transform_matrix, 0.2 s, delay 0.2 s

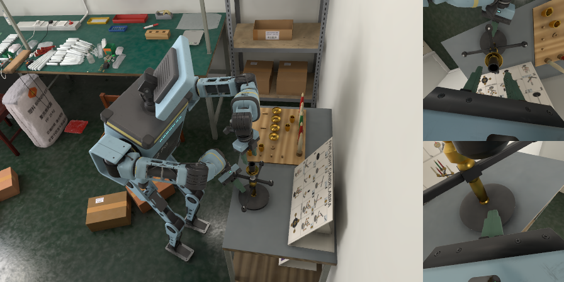R 461 48 32, 81 -24 -54, -29 -96 -1, 0. L 510 49 307, 11 0 -99, 25 97 3, 48. Base. Camera 950 -772 1445, -41 54 -73, 86 49 -12
right matrix: 0.512 -0.287 0.809 0.461 -0.160 -0.958 -0.238 0.048 0.844 -0.008 -0.537 0.032; gripper: 0.000
left matrix: -0.961 0.254 0.113 0.510 0.256 0.967 0.000 0.049 -0.109 0.029 -0.994 0.307; gripper: 0.048
base: 0.000 0.000 0.000

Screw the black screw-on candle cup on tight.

right matrix: 0.547 -0.286 0.787 0.464 -0.160 -0.958 -0.236 0.045 0.822 0.003 -0.570 0.016
left matrix: -0.848 -0.527 0.055 0.516 -0.528 0.849 0.002 0.050 -0.048 -0.027 -0.998 0.311
